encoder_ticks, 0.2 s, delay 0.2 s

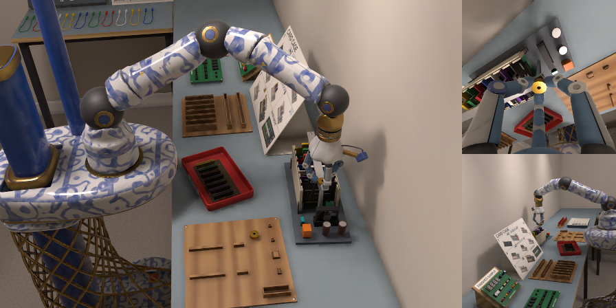R joints -12 59 -48 71 43 69 116, 618 -137 140, -1 0 -100, -90 -44 1, 20, tips 0 -18 146, 15 9 146, -15 9 145. Torso joints 576. Base. Camera 320 -1063 1003, 5 78 -63, 100 -9 -3
1917,2717,1497,2852,2537,2836,3369,20,0,-18,146,15,9,146,-15,9,145,576,0,0,2048

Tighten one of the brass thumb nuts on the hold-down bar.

1915,2723,1486,2847,2548,2842,3445,24,0,-21,146,17,11,146,-18,10,145,576,0,0,2048
